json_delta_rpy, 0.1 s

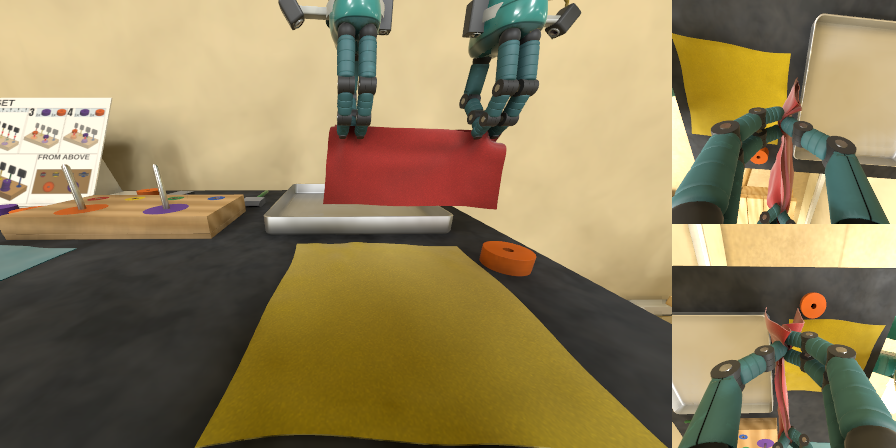R 522 -200 172, -2 0 -100, -100 -7 2, 0, tips 0 -5 142, 12 7 144, -12 6 145. L 511 -20 172, -1 1 -100, 100 5 -1, 0, tips 0 5 143, 12 -8 145, -12 -7 145. Base. Head 0 20. Camera 192 0 153, 94 0 -34, 0 -100 0

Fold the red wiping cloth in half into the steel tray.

{"base": {"forward": 3.3, "left": -9.0, "turn_left": 0.1}}
